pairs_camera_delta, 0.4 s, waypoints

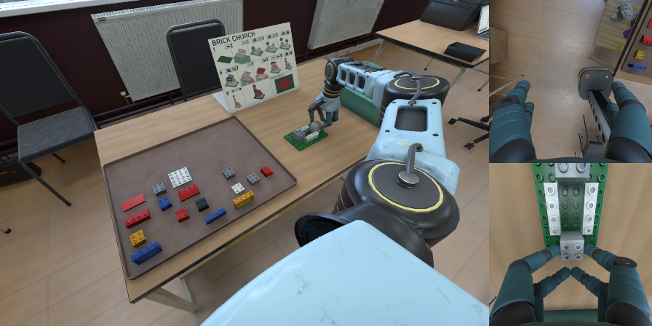R 308 -165 801, 5 58 82, -56 -66 50, 31, tips 18 -21 130, 19 26 131, -19 8 126, -19 -7 126. L -483 205 144, 0 64 77, 72 -53 45, 112, tips 19 66 131, 19 -66 131, -19 -66 131, -19 66 131. Head -44 50. Camera 557, 0 -64 -77

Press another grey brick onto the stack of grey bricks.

R: position x=+0 y=-1 z=-2 rotation rx=+0.1 ry=+0.1 rz=-0.1 grip=+12 thumb thumb_x=+0 thumb_y=-8 thumb_z=+1 index index_x=+0 index_y=+3 index_z=+0 middle middle_x=+0 middle_y=+20 middle_z=+5 ring ring_x=+0 ring_y=-21 ring_z=+5 | L: position x=+0 y=+0 z=+0 rotation rx=+0.1 ry=+0.0 rz=-0.1
